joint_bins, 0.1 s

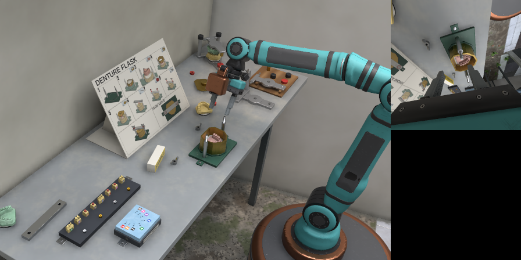R joints -19 -15 113 27 80 -89, 455 238 144, -10 43 -90, -97 -23 0, 55. Camera -508 1388 1142, 55 -59 -59, -69 -72 8

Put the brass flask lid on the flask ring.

137 132 127 130 127 125 129
